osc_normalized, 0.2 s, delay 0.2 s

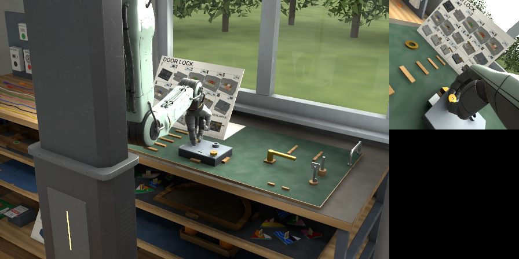R 540 113 64, 0 0 -100, 97 26 0, 15, tips 17 36 148, 31 71 150, 8 69 150, -13 52 68. Base. Camera -799 -758 735, 78 51 -37, 55 -83 1

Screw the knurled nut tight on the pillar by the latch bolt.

[0.000, 0.000, 0.000, 0.002, -0.003, -0.107, 0.99, 0.010, 0.006, -0.004, 0.000, 0.000, 0.000, 0.000, 0.000, 0.000, 0.000, 0.000, 0.000, 0.000, 0.000, 0.000]
